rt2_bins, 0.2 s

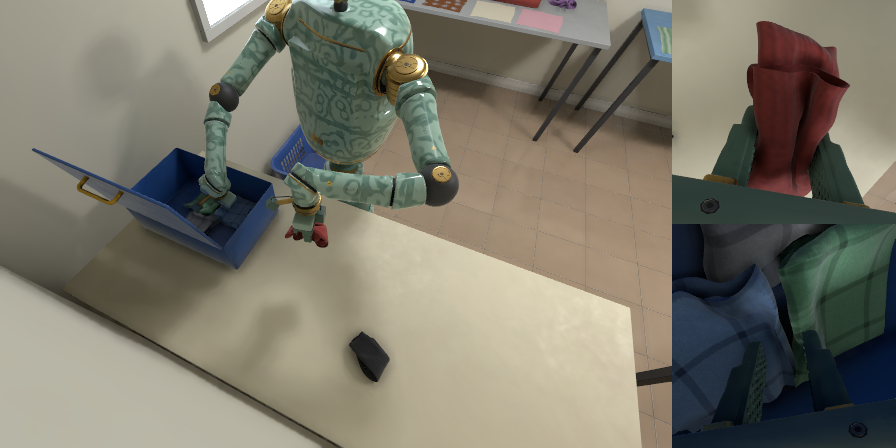R 499 -159 50, -6 -41 -91, 31 -87 37, 28. L 427 264 233, 0 0 -100, -84 -55 1, 33. Base. Camera 714 635 960, -41 -38 -83, -70 71 1

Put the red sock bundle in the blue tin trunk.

0 127 133 145 140 132 129 190 128 128 128 128 128 128 178 128 128 128
